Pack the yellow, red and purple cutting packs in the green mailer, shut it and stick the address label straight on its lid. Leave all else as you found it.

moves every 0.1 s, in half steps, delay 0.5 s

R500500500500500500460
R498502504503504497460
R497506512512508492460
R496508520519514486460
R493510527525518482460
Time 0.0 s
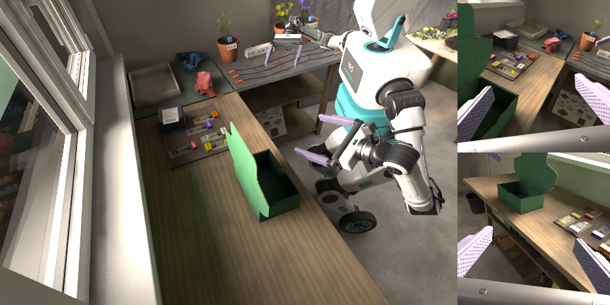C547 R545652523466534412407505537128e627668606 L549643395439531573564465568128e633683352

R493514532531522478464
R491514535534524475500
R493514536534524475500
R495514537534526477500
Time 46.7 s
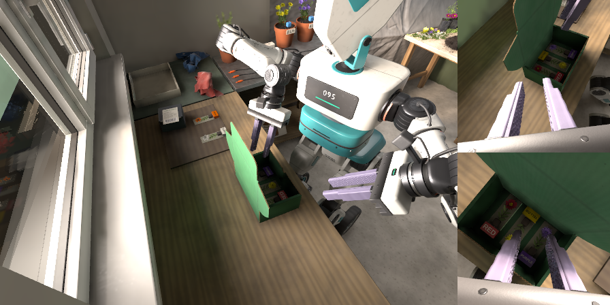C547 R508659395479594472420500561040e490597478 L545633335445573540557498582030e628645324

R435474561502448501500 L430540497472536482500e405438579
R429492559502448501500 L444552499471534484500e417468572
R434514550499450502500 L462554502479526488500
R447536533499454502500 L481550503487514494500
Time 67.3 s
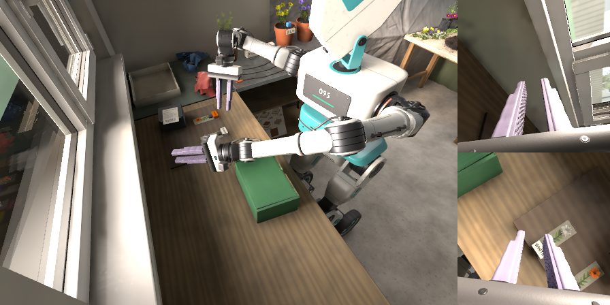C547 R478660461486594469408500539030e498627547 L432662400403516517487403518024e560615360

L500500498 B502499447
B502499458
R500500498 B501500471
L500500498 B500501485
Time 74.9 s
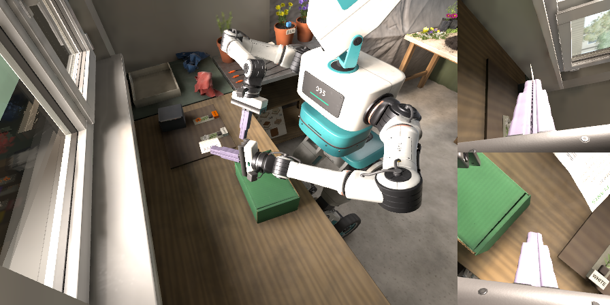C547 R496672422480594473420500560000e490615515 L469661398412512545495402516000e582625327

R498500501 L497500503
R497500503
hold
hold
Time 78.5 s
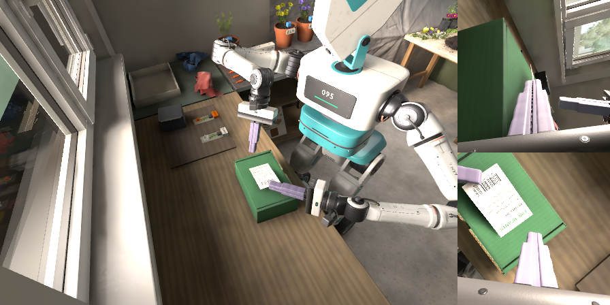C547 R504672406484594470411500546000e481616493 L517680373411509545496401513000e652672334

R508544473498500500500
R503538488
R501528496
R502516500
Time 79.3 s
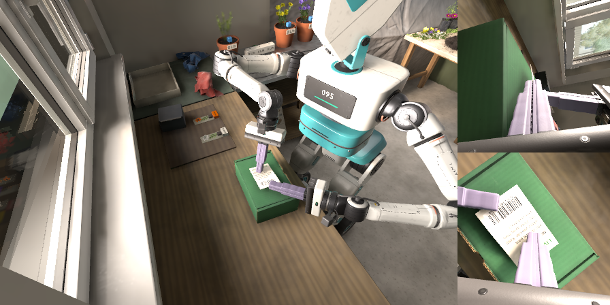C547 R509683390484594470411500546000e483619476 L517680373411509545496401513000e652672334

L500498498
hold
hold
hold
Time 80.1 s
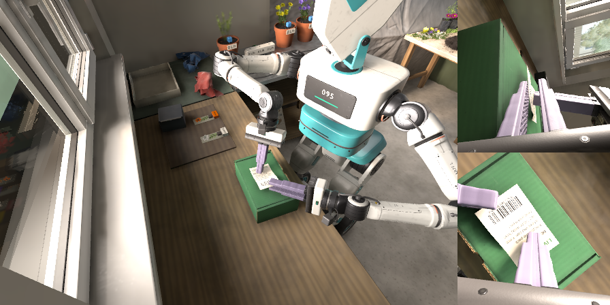C547 R509683390484594469411500546000e482620476 L517679373411510545496401513016e651671334

R500506502 L528496484
R500496498 L535492482
R502484492 L545484476500500500524
R509478471 L555468470
R515484456 L558456471
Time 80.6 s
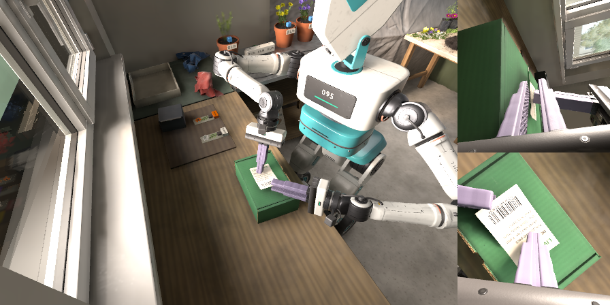C547 R509683390484594469411500546000e482620476 L520679372411510545496401513016e654670334

R511498464 L544462478
R504508482 L530472485e526448502
R502512492e504498493 L524478487e518452502
R504512493 L521480489e518462504
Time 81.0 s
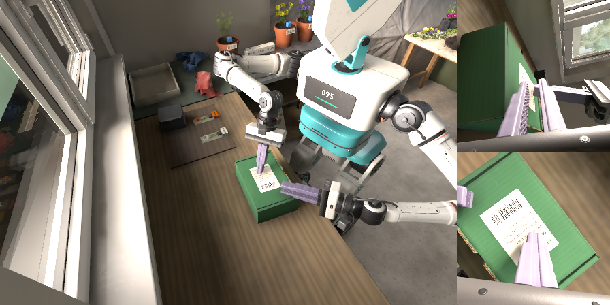C547 R509682389484594469411500546000e483619475 L528677367411510545495401513016e663666336

R501512494 L521480489
R500514500 L521480491
R500510500 L516486494
hold
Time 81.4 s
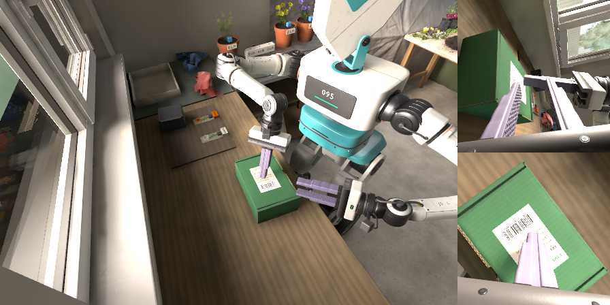C547 R512681382484594470411500546000e485619468 L538669362411510545495401514040e672653337

R502498499 L500500498
R503486495
R508480477
R514484458
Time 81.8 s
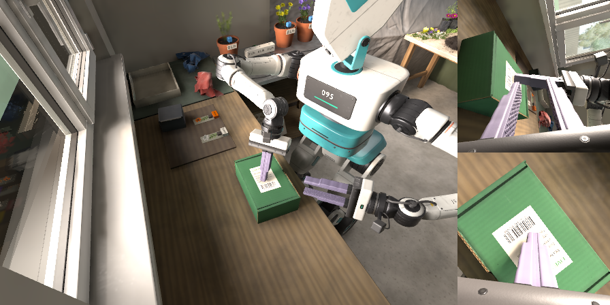C547 R512683381484594469411500546000e486619467 L542664360411510545495401513040e676648340

R512500458
R509516471
R503520486
R501516496
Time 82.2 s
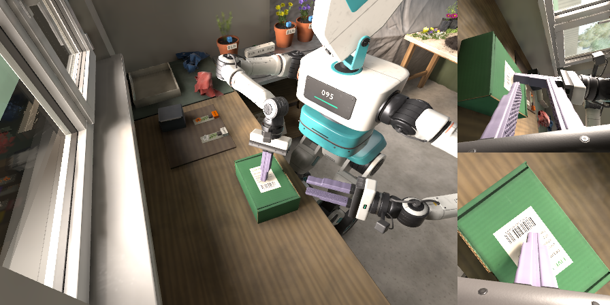C547 R512682380484594469411500546000e486618466 L543664359411510545495401513040e677650341

R500510500
hold
hold
hold
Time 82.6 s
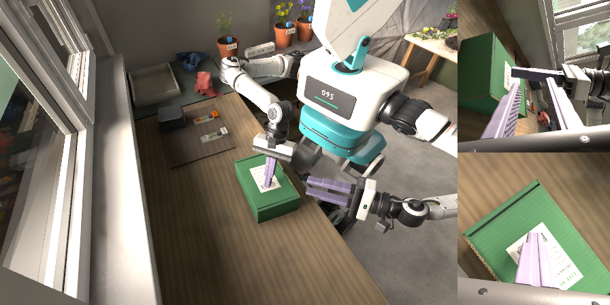C547 R515682372484594470411500546000e490619459 L543664359411510545496401513040e677650341

R500490502
R501470506500500500540
R500452525500500500500
R503448548
R505452567
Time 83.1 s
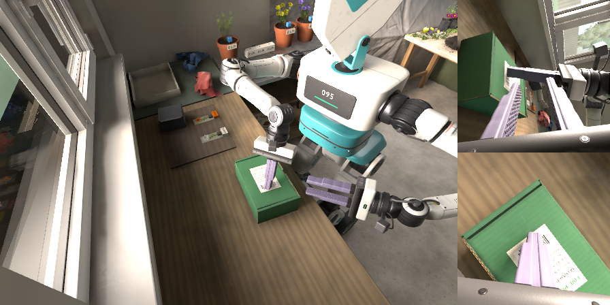C547 R515683372484594469411500546000e490619459 L543664359411510545496401513040e677650341

R504456577
R505458583
R505460581
R505464575e492480560
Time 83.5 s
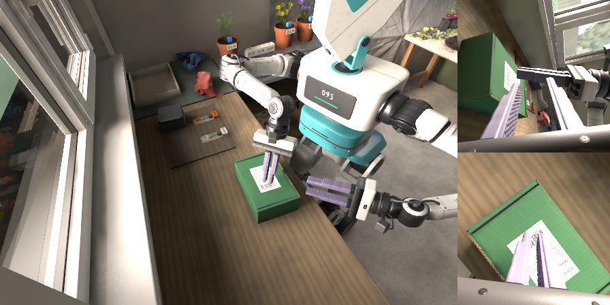C547 R515676376484594469411500546021e489617461 L543664359411510545496401513040e677650341

R505470565e496480552
R505476548
R501484531
R500492516
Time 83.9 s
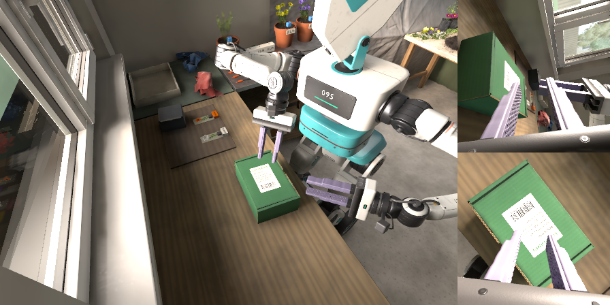C547 R516666393484594469411500546040e486611474 L543664359411510545496401513040e677650341

hold
hold
hold
hold
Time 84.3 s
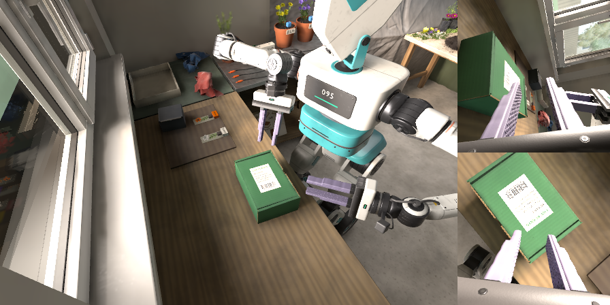C547 R517660405484594469411500546040e484608486 L543664359411510545496401513040e677649341

hold
hold
hold
hold
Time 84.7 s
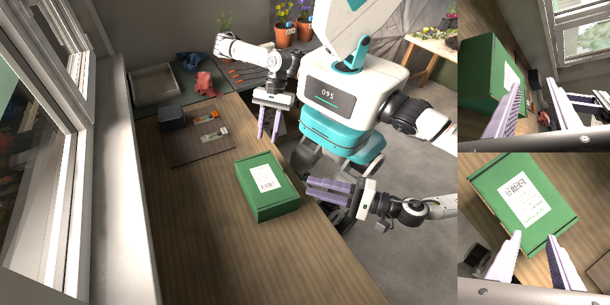C547 R517659407484594469411500546040e484608488 L543664359411510545496401513040e677649341

hold
hold
hold
hold
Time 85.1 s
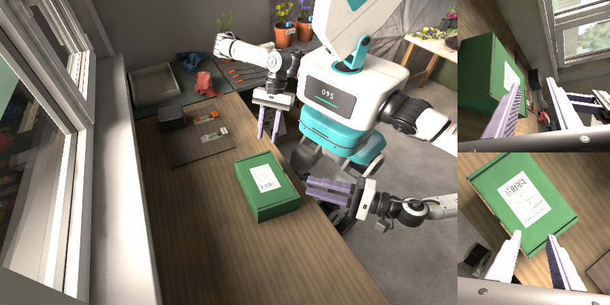C547 R517659407484594469411500546040e484608487 L543664359411510545496401513040e677649340

hold
hold
hold
hold
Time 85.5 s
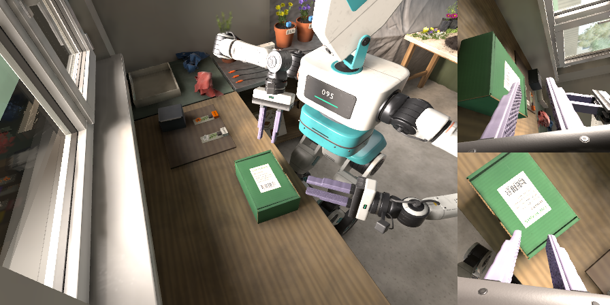C547 R517659407484594469411500546040e484608487 L543664359411510545496401513040e677649340

done
